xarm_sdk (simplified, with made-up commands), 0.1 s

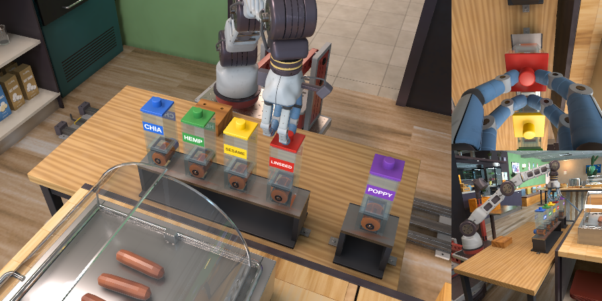R 856 411 286, 0 0 -100, 99 11 0, 16, tips 19 -16 147, 18 17 146, -18 7 143, -18 -7 143. Base. Camera 1538 699 865, -65 -40 -65, -52 86 -1
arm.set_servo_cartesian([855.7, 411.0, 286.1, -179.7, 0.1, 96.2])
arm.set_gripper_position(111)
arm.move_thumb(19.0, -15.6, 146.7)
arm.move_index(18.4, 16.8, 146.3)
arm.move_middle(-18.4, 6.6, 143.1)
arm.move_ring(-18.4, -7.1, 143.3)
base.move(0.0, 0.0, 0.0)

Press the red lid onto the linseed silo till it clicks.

arm.set_servo_cartesian([855.9, 411.9, 277.1, -179.7, 0.1, 96.2])
arm.set_gripper_position(8)
arm.move_thumb(19.0, -6.6, 143.7)
arm.move_index(17.4, 2.8, 141.3)
arm.move_middle(-18.4, 2.6, 142.1)
arm.move_ring(-18.4, -3.1, 142.3)
